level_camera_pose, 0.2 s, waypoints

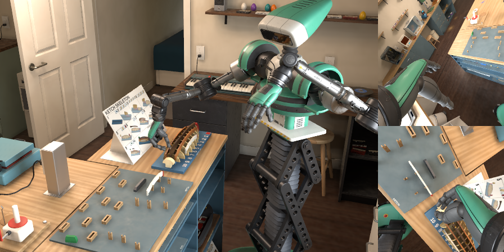R -114 912 1769, 54 84 5, -84 54 -1, 10, tips 16 31 125, 21 57 125, 3 57 126, -10 40 66, -22 39 59. L 222 589 1306, 1 100 0, 82 -1 57, 96, tips 15 12 123, 21 -106 124, 4 -106 125, -12 -107 122, -28 -104 102. Base. Camera 1074, 0 42 91, 100 1 0
R471728692554584505416554499010t500500500i500500500m500500500r500500500l500500500 L555647577501600500582499557096t500500500i500500500m500500500r500500500l500500500 B500500500

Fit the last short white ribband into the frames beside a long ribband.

R465724684544590497411544515010i500500501l500500499 L555647576
